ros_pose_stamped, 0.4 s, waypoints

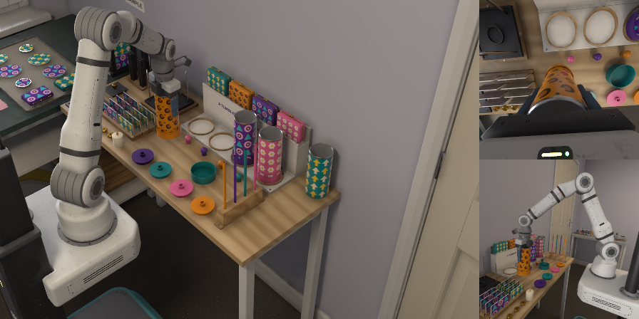R 510 218 152, 1 1 -100, 0 -100 -1, 71. Base. Camera -421 -1155 1359, 51 56 -66, 74 -67 0
pose: {position: {x: 0.5102, y: 0.2180, z: 0.1519}, orientation: {x: -1.000, y: -0.001, z: -0.003, w: 0.004}}
gripper: {position: 0.0713}
base: {forward: 0.0000, left: 0.0000, turn_left: 0.000}

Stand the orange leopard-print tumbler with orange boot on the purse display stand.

pose: {position: {x: 0.6092, y: 0.1170, z: 0.1503}, orientation: {x: -1.000, y: -0.001, z: -0.005, w: 0.001}}
gripper: {position: 0.0614}
